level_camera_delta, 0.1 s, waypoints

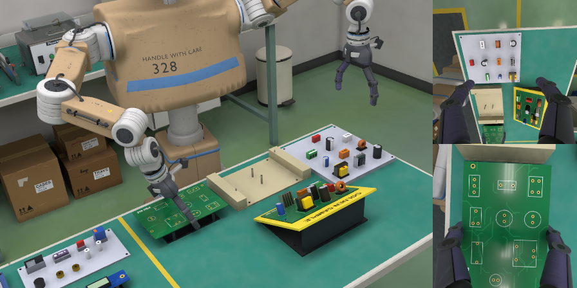R -168 875 1138, 29 94 19, 54 0 -84, 126, tips 0 -77 144, 0 76 145. L 332 662 1344, 0 100 0, 54 0 -84, 113, tips 0 65 147, 0 -65 147. Base. Camera 898, -4 51 86, 100 8 0

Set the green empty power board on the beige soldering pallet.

R505475502501500499495t500534507i500448507 L489514511500501501480t500492500i500514500 B501500499
